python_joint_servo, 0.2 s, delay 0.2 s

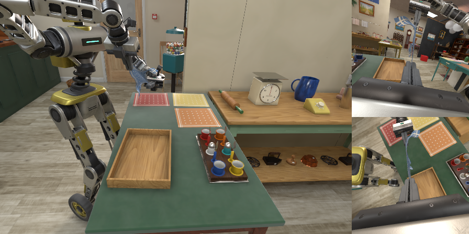R joints 131 41 -122 100 -34 68 -64, 410 -100 361, -13 48 -87, 96 27 0, 2. L joints -8 49 -17 115 142 -46 -99, 353 115 208, 26 -96 8, -96 -26 0, 2. Torso joints 428. Base. Camera 909 -700 543, -38 80 -46, 89 45 4
right.servo_j([2.288, 0.713, -2.132, 1.748, -0.594, 1.180, -1.121])
right.gripper.move(0.002)
left.servo_j([-0.141, 0.853, -0.295, 1.999, 2.474, -0.805, -1.721])
left.gripper.move(0.002)
torso.move(0.428)
base.move(0.000, 0.000, 0.000)

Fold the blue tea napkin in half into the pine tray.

right.servo_j([2.294, 0.728, -2.129, 1.730, -0.592, 1.211, -1.132])
right.gripper.move(0.000)
left.servo_j([-0.172, 0.853, -0.266, 1.978, 2.490, -0.842, -1.747])
left.gripper.move(0.000)
